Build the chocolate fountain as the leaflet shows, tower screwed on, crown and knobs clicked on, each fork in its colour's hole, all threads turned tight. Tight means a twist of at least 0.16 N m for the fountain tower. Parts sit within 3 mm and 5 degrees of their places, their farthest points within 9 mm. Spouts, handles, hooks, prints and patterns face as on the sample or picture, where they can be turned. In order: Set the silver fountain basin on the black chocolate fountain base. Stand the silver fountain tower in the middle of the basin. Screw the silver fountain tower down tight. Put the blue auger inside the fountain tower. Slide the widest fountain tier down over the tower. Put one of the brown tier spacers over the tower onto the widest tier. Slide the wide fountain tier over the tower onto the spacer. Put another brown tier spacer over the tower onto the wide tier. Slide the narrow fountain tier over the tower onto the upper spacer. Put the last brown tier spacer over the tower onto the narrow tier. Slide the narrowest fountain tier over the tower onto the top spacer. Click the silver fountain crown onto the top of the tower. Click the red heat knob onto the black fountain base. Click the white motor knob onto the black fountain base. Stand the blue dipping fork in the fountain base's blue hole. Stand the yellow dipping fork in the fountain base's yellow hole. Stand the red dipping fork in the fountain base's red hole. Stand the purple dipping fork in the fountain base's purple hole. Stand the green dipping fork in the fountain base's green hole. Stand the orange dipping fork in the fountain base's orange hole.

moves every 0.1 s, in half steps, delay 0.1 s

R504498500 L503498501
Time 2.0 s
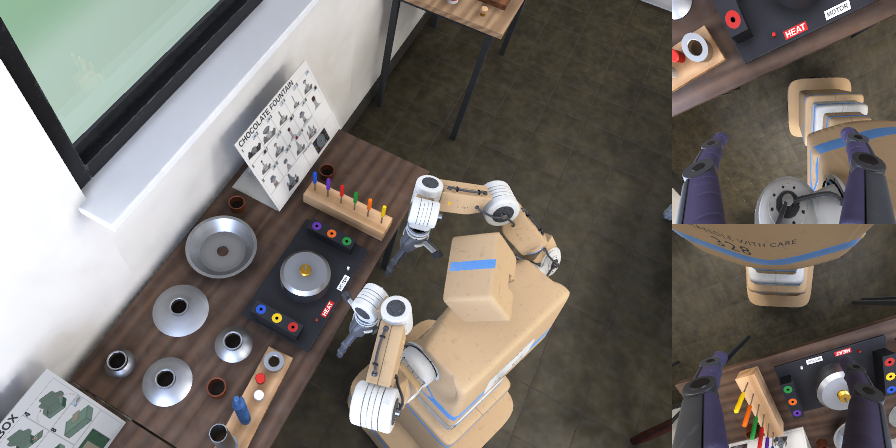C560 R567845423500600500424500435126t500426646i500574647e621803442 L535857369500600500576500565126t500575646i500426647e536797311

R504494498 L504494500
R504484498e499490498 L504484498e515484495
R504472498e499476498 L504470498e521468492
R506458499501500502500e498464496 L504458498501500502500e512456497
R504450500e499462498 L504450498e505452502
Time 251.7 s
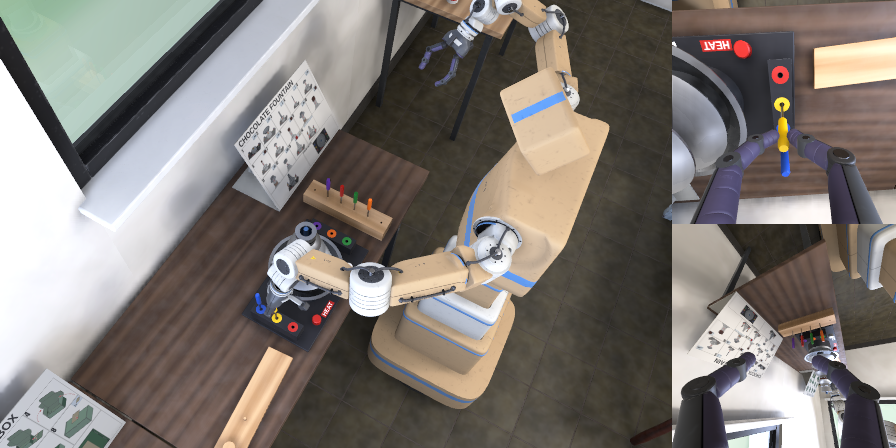C560 R589815566445577467552500415065t500459646i500540647e675784589 L476870395485599505451497413007t500511646i500487647e534781370

L503506501
L504504498
hold
L504500498
hold
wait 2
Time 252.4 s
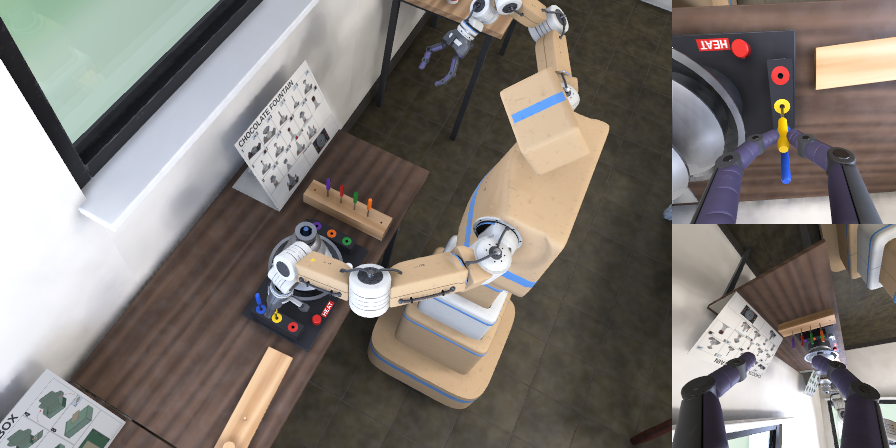C560 R589814566445577467552500415065t500459646i500540647e675784589 L476871395485599505451497413007t500511646i500487647e534783370

Lt500502499i500497499
hold
hold
Lt500503500i500496500
Lt500504501i500497501
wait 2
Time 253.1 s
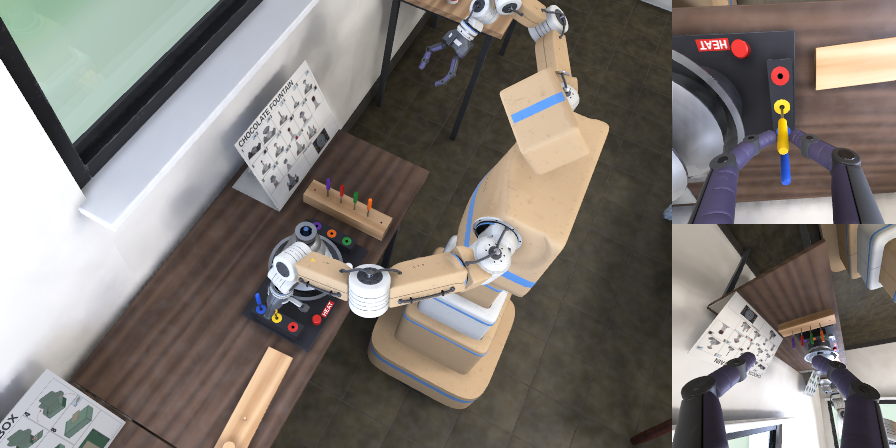C560 R589814566445577467552500415065t500459646i500540647e675784589 L476872395485599505451497413016t500515645i500483646e534784370

hold
hold
Lt500504500i500498500
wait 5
L500496500t500496500i500505500
L498496501
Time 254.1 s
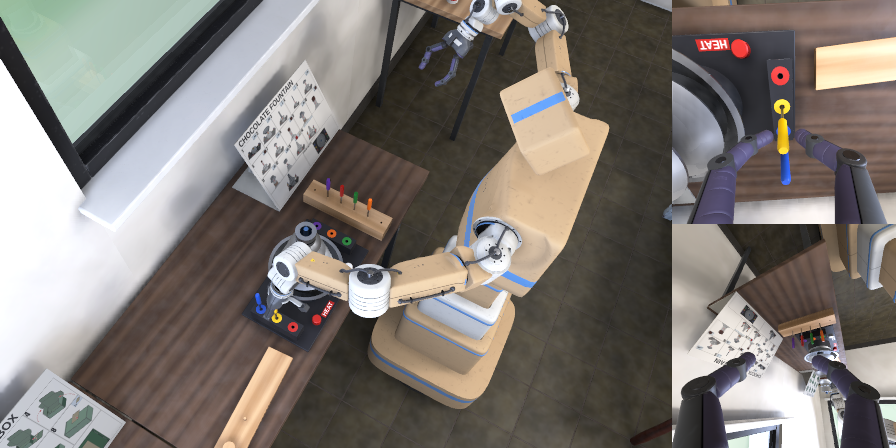C560 R589814566445577467552500415065t500459646i500540647e675784589 L476872395485599505451497413024t500520646i500480647e534783370

Lt500496500i500505500
L501498502t500496500i500505500
Lt500496500i500505500
Lt500496501i500505500
Lt500501500i500502499
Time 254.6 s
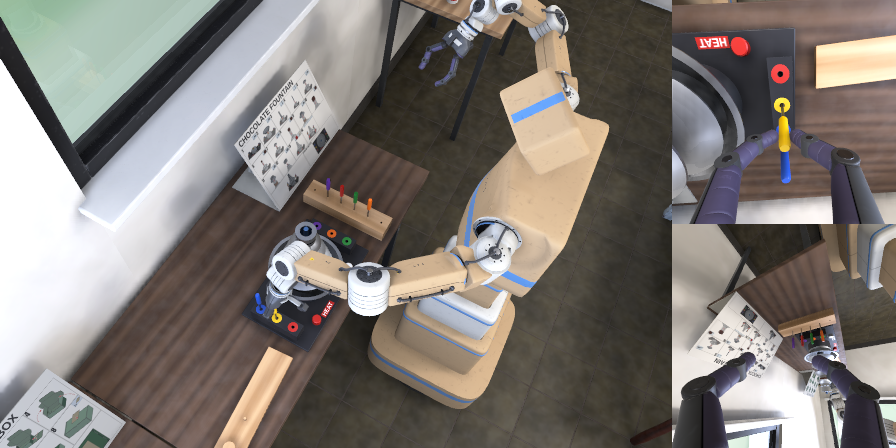C560 R589814566445577467552500415065t500459646i500540647e675784589 L476872395485599505451497413012t500515646i500486647e533784371

Lt500498499i500505498
Lt500497498
L504496498t500495498i500505498
L505490496503500501500
L506484495504500503500t500496499i500505498
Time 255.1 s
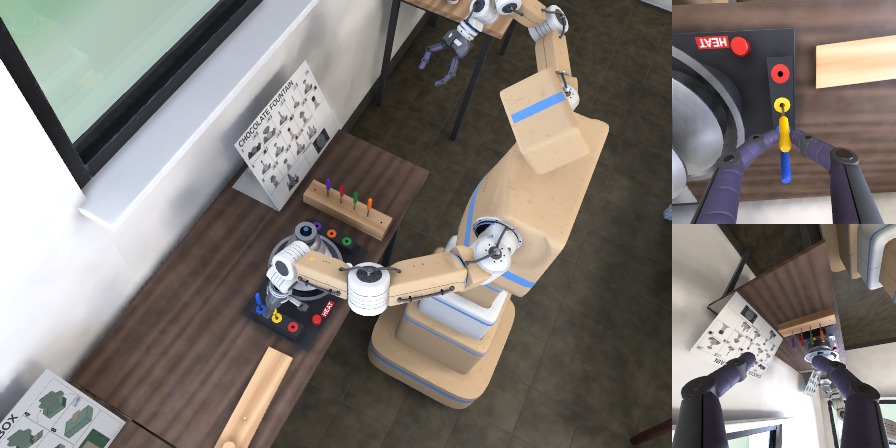C560 R589814566445577467552500415065t500459646i500540647e675784589 L476872395485599505451497413009t500514646i500488647e533784371

L505486496504500503500
hold
hold
hold
hold
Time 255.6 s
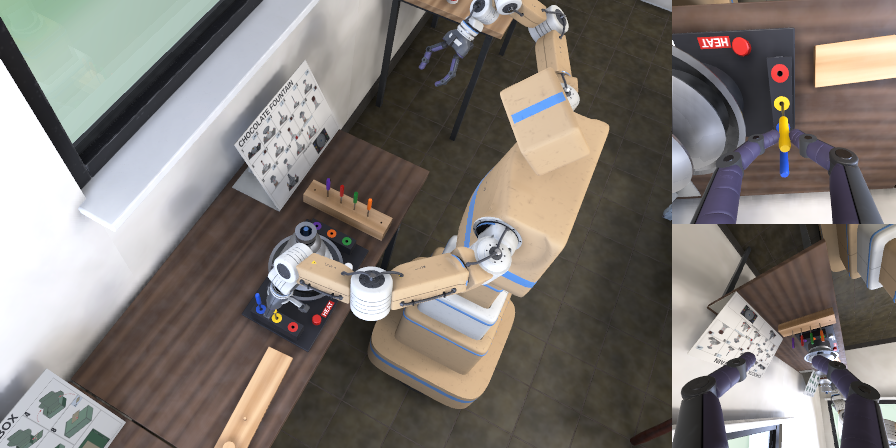C560 R589814566445577467552500415065t500459646i500540647e675784589 L476870394484598507451498413009t500513646i500488647e534783368

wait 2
L504498500
L504500500
L503502501498500501500
L503504501
L504506503499500503500
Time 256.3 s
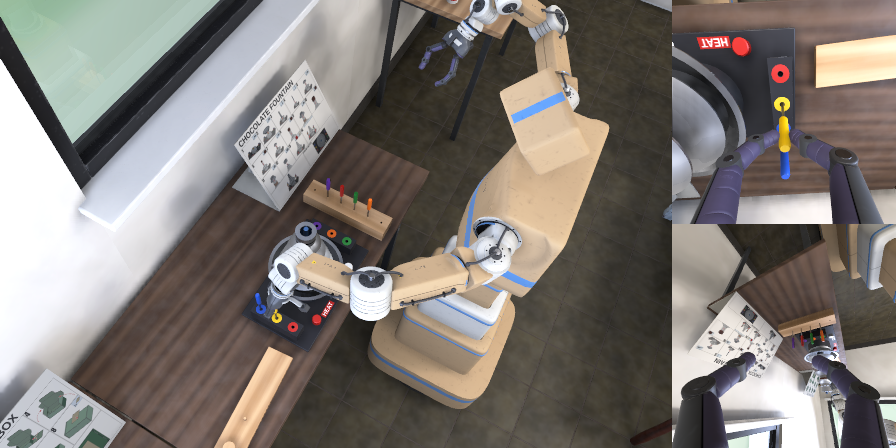C560 R589814566445577467552500415065t500459646i500540647e675784589 L476870395484598507451498413009t500513646i500488647e534783368

L504506500
hold
L502500499
hold
hold
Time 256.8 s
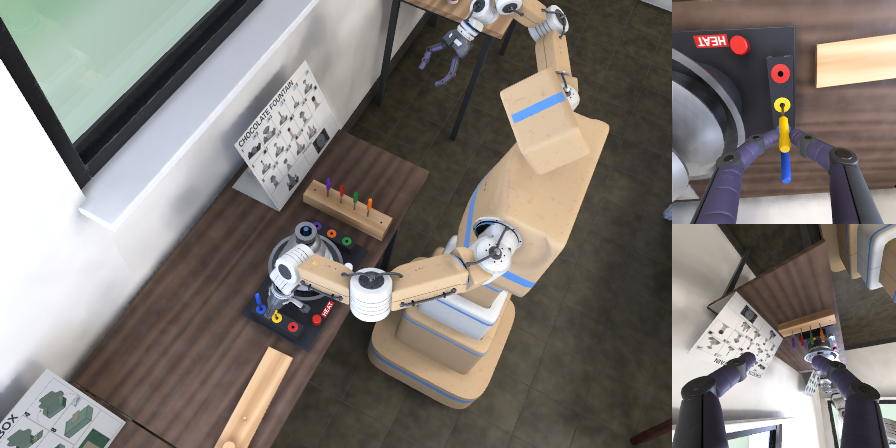C560 R589814566445577467552500415065t500459646i500540647e675784589 L476872395483598507451497413009t500513646i500488647e534784368

L504500498
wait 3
Lt500501500i500498500
hold
Lt500502500i500498500
Li500498500
Lt500502500i500498500
Lt500502500
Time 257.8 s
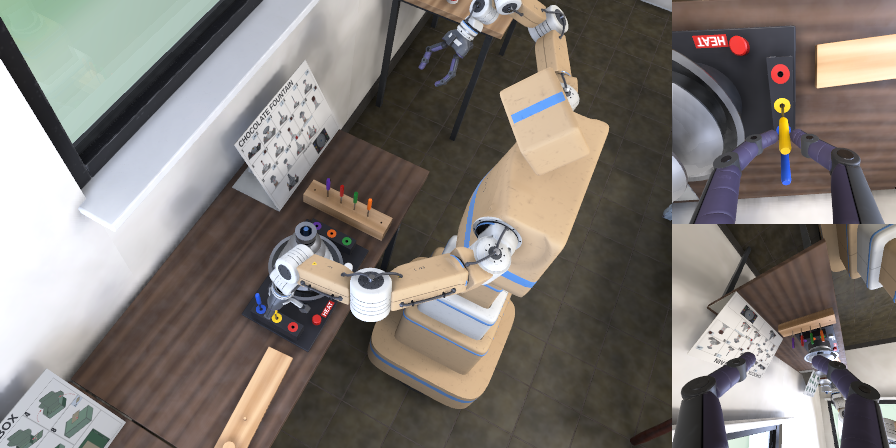C560 R589814566445577467552500415065t500459646i500540647e675784589 L476872395483598507451497413014t500516646i500485646e534784368

Lt500502500
Lt500502500
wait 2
Lt500502500i500496500
Lt500502500
hold
Li500498500
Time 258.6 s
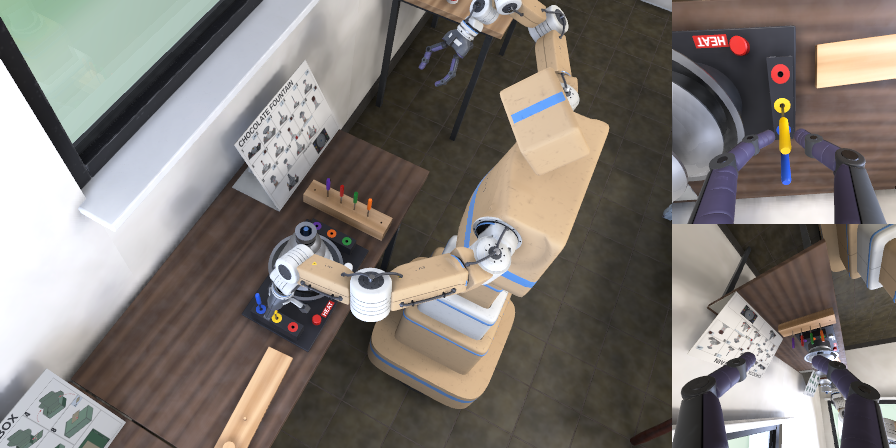C560 R589814566445577467552500415065t500459646i500540647e675784589 L476872395483598507451497413022t500520646i500481647e534784368

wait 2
L504482500t500508500i500492500
L509464500
L522440500
L542428504501502502500
L573446514503506501500
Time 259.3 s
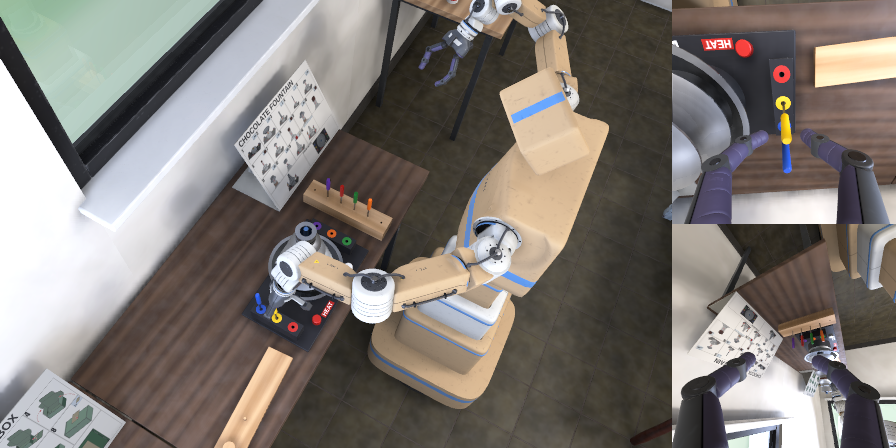C560 R589814566445577467552500415065t500459646i500540647e675784589 L478866395483598507451497413038t500528646i500473647e536781365

L600474523504508503500
L610494531504506503500
L612500539503506501500e520502468
L610502549503506501500e509496487
L606504555504506500500
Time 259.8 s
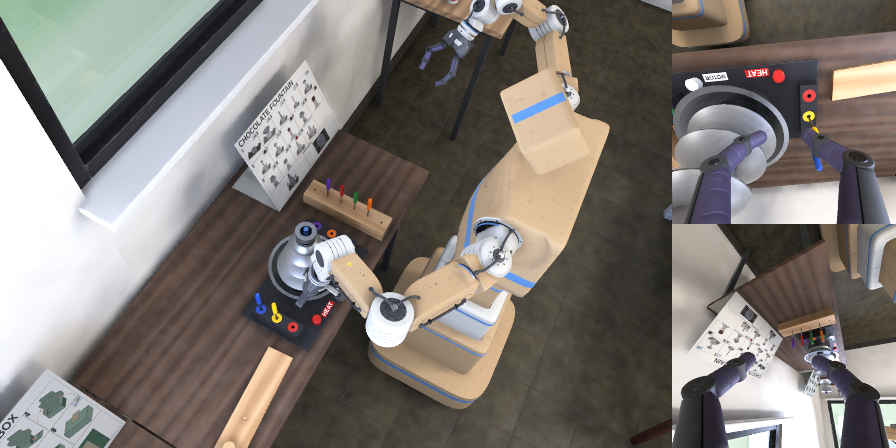C560 R589814565445577466552500415065t500459646i500540647e675784589 L501859401480597510447497415039t500528646i500472647e543779351

L601504562504508500500
L596504571504508500500
L586504583503506501500
L575504591503506501500e454476598
L563502599504508500500e459474613
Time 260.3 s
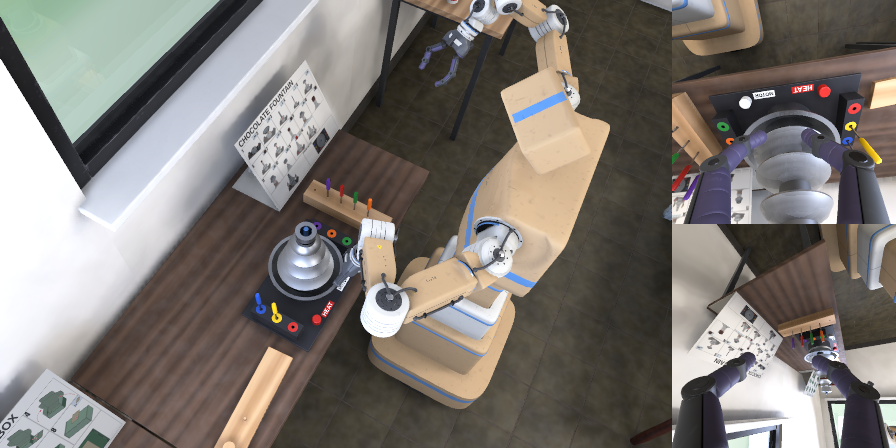C560 R589814566445577467552500415065t500459646i500540647e675784589 L526860418478597513442498418039t500528646i500472647e539777359

L550502605504508500500e467478625
L536502612504506500500
L522502611503506501500
L510502613504506503500
L498500612505506502500
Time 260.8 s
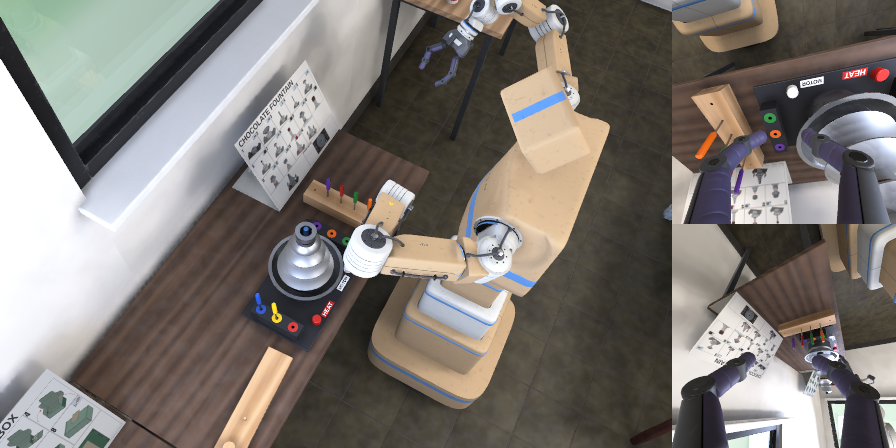C560 R589815566445577467552500415065t500459646i500540647e675784589 L537861446477596517438499422039t500528646i500472647e532772392

L489500612505508502500
L479502610506508504500
L472502609504506505500e518510580
L468500604504506505500e523508576
L465498594504506505500e524510568
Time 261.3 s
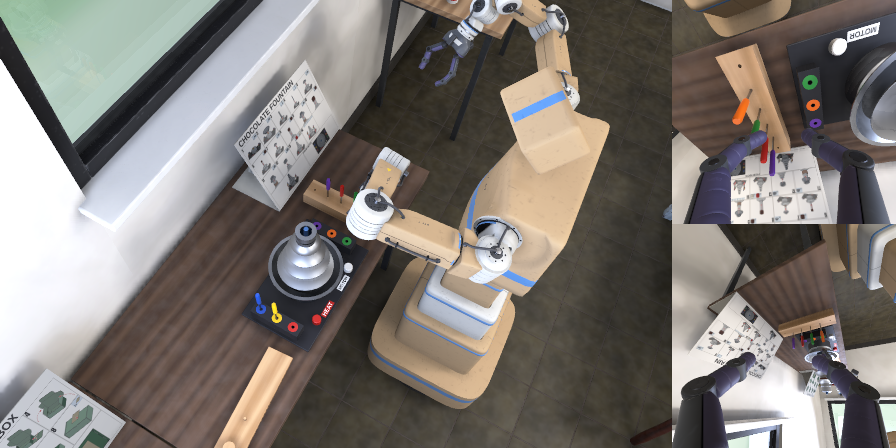C560 R589815566445577467552500414065t500459646i500540647e675784589 L534862476477595521433500425039t500528646i500472647e535775415

L467500575504506503500e521512554
L475498550504504503500
L483498528
L492498511
hold
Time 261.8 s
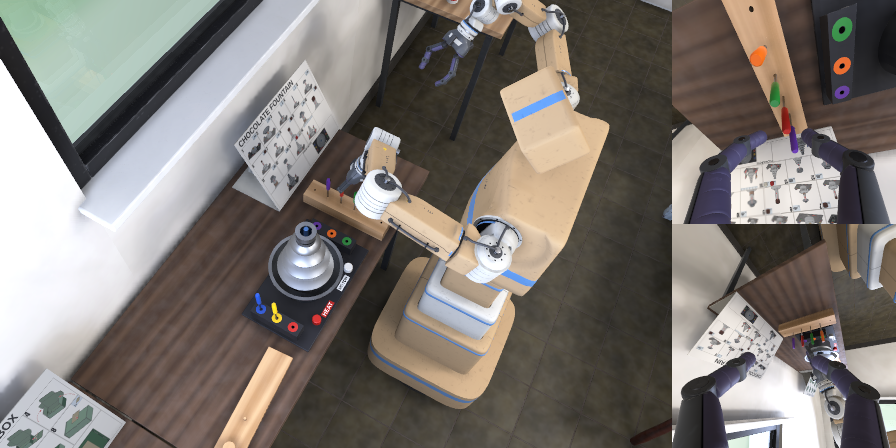C560 R589815566445577467552500415065t500459646i500540647e675784589 L527863494476594523430500428039t500528646i500472647e540777428

hold
hold
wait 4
L500496496
L499498494
L499498494
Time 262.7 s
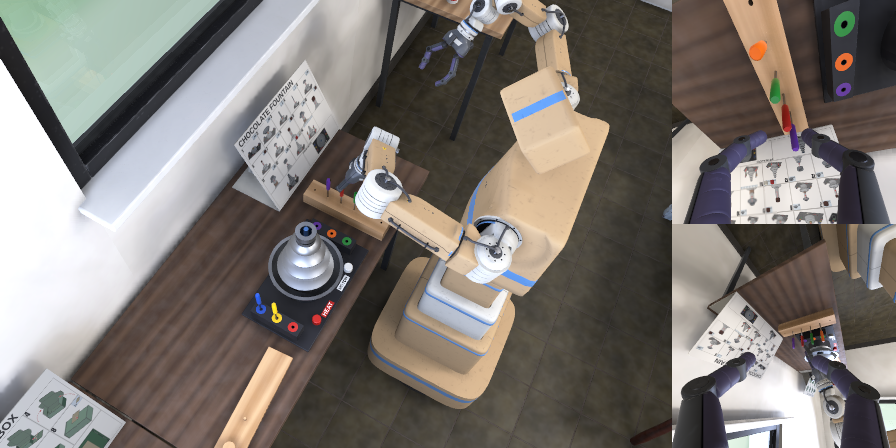C560 R589815566445577466552500415065t500459646i500540647e675784589 L527863495475594524431500428039t500528646i500472647e540777428

hold
hold
hold
L499504498t500495500i500505500
L497512499
L493522499t500495500i500505500
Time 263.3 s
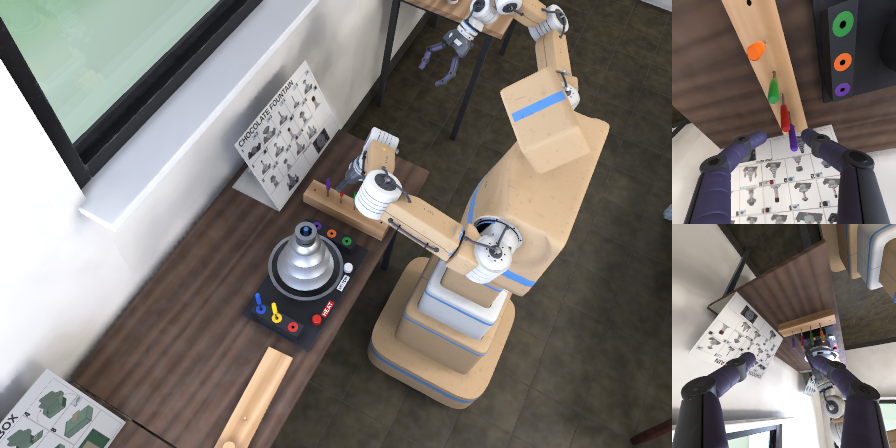C560 R589815566445577466552500415065t500459646i500540647e675784589 L526863494475594523430500428037t500527646i500473647e540777428

L492526502t500495500i500505500
L492530502t500495500i500505500
L492528502t500495500i500505500
L494520501t500495500i500505500
L496512500t500495500i500505500
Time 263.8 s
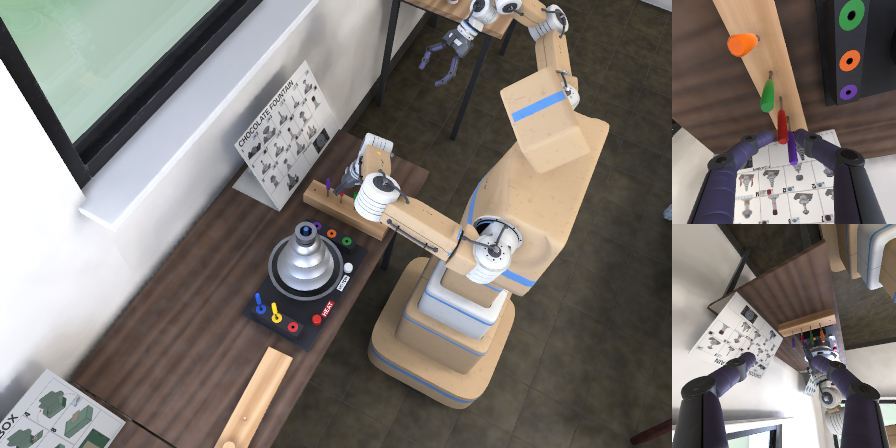C560 R589815566445577466552500415065t500459646i500540647e675784589 L524871495476594523431500428021t500519646i500481647e540782429

Lt500495500i500505500
Lt500495500i500505500
Lt500495500i500500499
Lt500499500i500502499
Lt500497498i500507497
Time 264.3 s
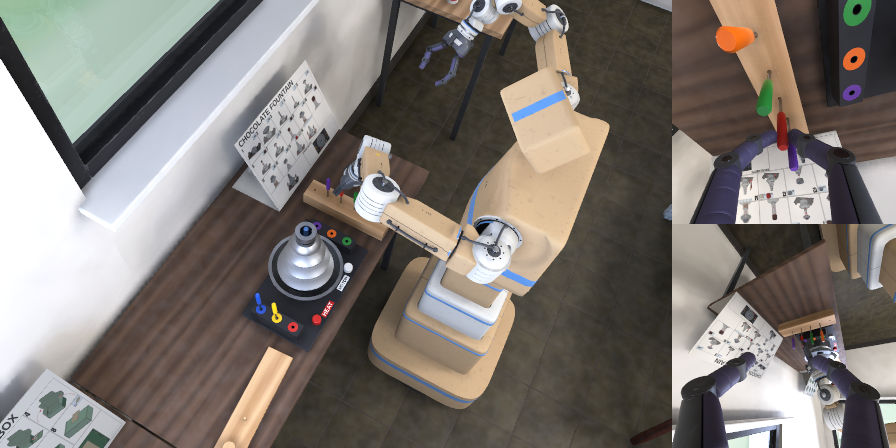C560 R589815566445577466552500415065t500459646i500540647e675784589 L523872496475594523430500428010t500512646i500485647e540784430

Lt500497498i500510497
hold
Li500508498
L502488495i500507498
L502478495
L500464496
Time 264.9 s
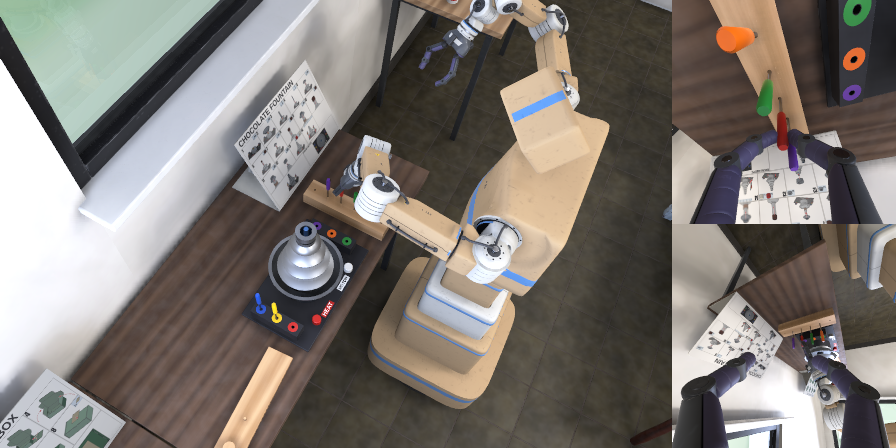C560 R589815566445577466552500415065t500459646i500540647e675784589 L523872496475594524430500428009t500512646i500486647e540783430

L501454497
L502438495
L504424485500498500500
L507422459500496500500i500505498e494448465
L513430430500494500500e488448442
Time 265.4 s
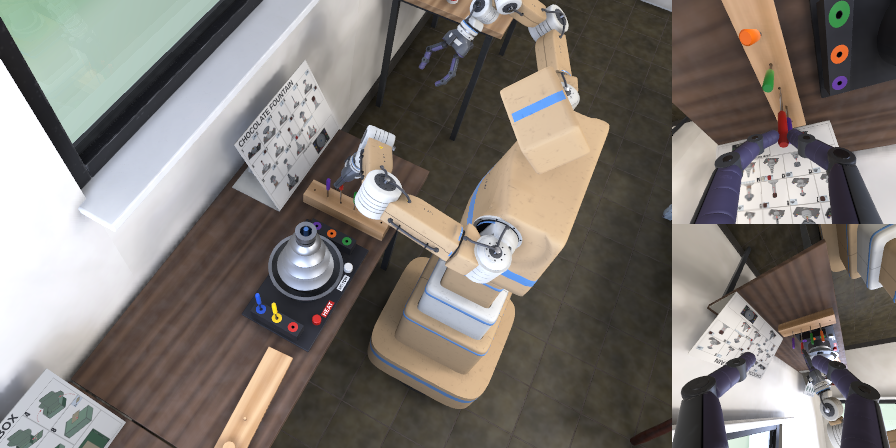C560 R589815566445577466552500415065t500459646i500540647e675784589 L523859495475594524431500428008t500512646i500487647e539776427

L513444407500494500500e483456422
L512450396499494498500t500496499i500506498e484464415
L509456394499494498500e493456410
L504458394499494498500e500458407
L500460394497494499500t500496498i500506498e509458407
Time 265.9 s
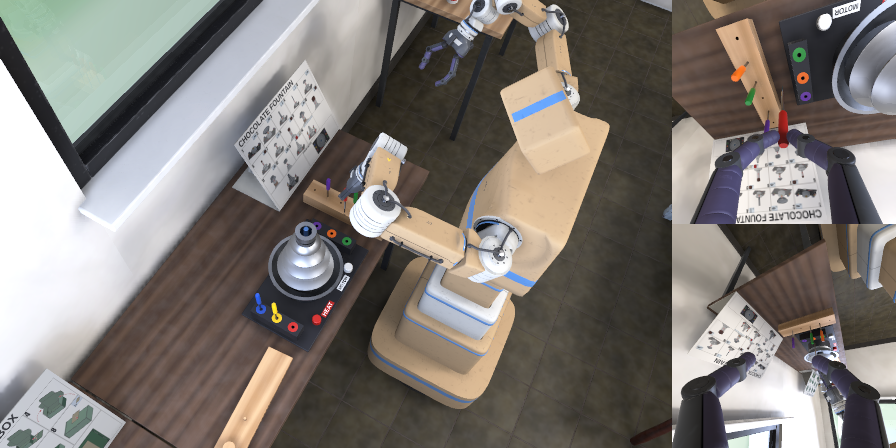C560 R589814566445577466552500415065t500459646i500540647e675784589 L526844473474594523435500424007t500511646i500488646e536763406

L498460394497494499500e516462404
L494460394499494498500e520474399
L487458393499494498500e524486393
L480458394499494498500e532486396
L476460394497494499500e537494400
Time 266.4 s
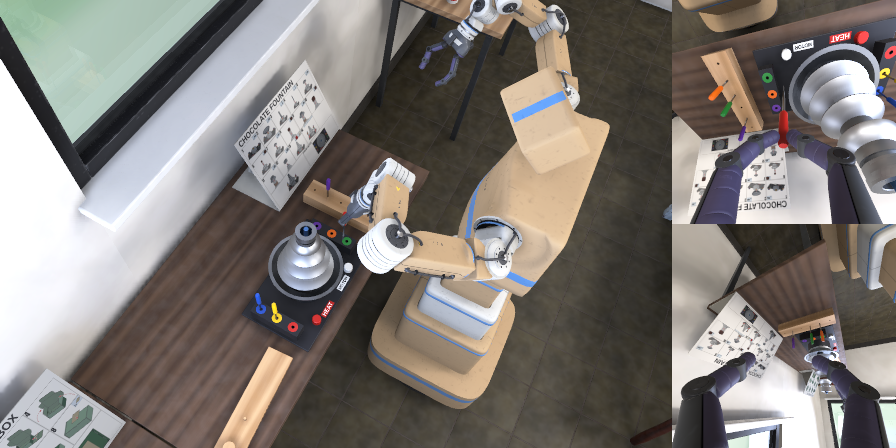C560 R589815566445577466552500415065t500459646i500540647e675784589 L524834446473594522439500421007t500511645i500488646e540755379

L470464395498494501500e535510406
L463474396498494501500e535518415
L455492397499492498500e532524427
L451512403499492498500e523538438
L449536411498494501500e512550452
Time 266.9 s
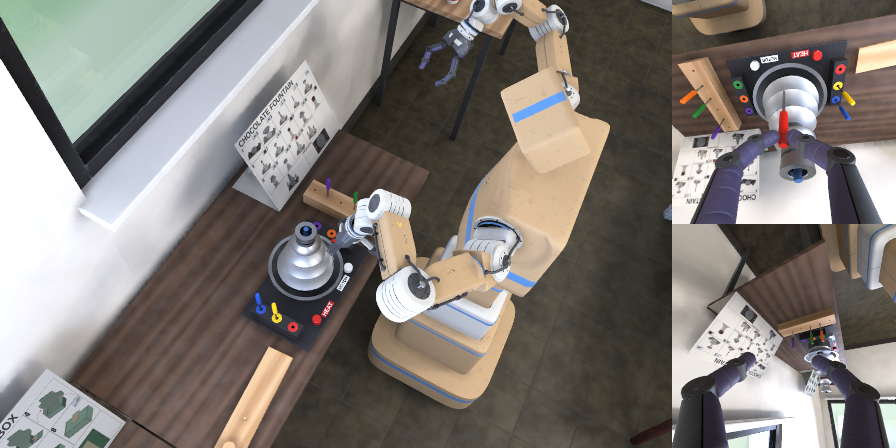C560 R589814566445577466552500415065t500459646i500540647e675784589 L515827420472594520443501418007t500511645i500488646e549758355

L449552420498494501500e505558460
L447564426498494501500
L444570429498492501500
L445574436
L445574442499494503500e493548495
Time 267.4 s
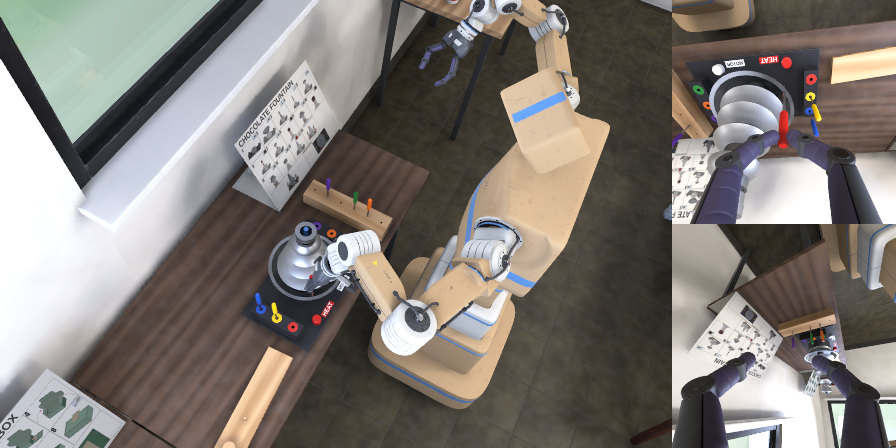C560 R589814566445577467552500415065t500459646i500540647e675784589 L501841400472594519447501415007t500511645i500488646e551772344

L452570450499494503500e492544497
L459558462499494503500e490534503
L471540472
L483524484499498503500
L493508495499498503500t500497499i500505498
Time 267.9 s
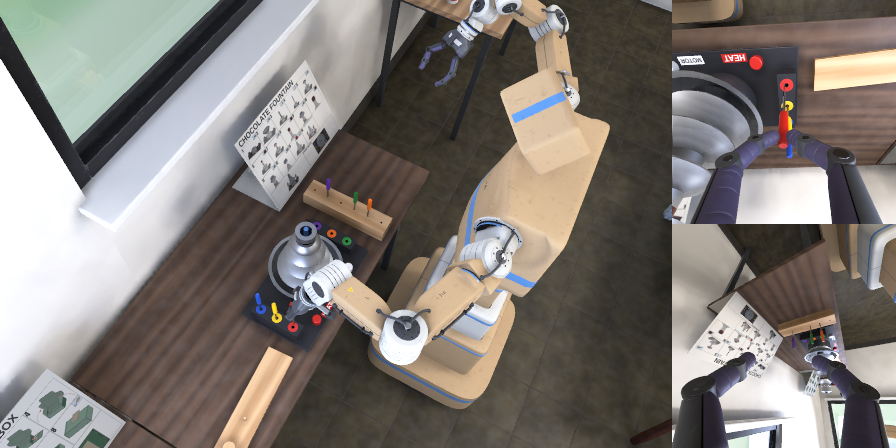C560 R589814565445577467552500415065t500459646i500540647e675784589 L489857389471594517451501413007t500511645i500488646e550781343

L499502498
hold
hold
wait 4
L503496501
L504496505
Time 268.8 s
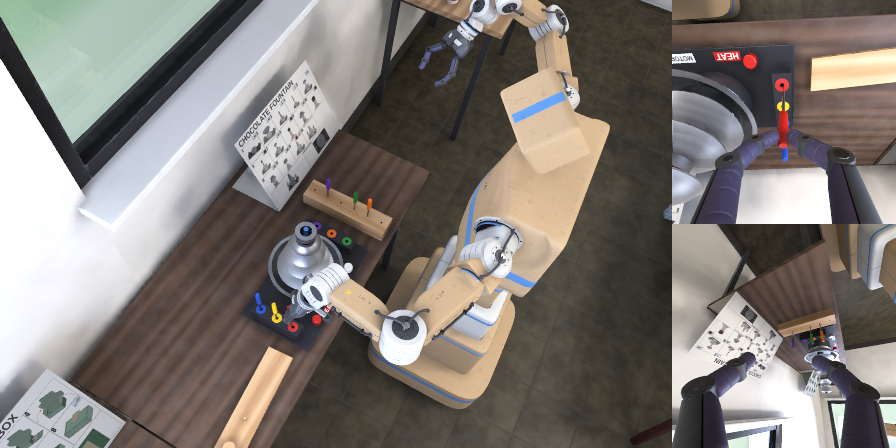C560 R589814566445577467552500415065t500459646i500540647e675784589 L488859388470594517451500413007t500511646i500488646e550782343

hold
hold
hold
L507494497503500501500
L511492495504500500500
L508492494
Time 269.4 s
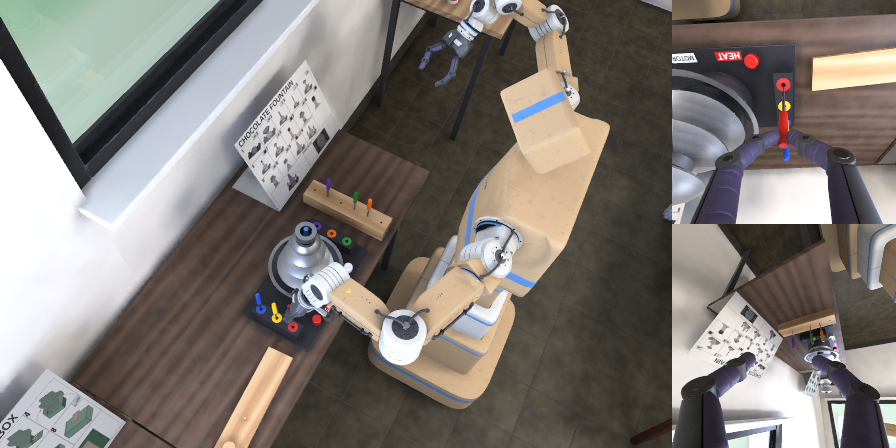C560 R589814566445577467552500415065t500459646i500540647e675784589 L488859388470594517451500413007t500511646i500488646e550782343

hold
L502496499
hold
hold
hold
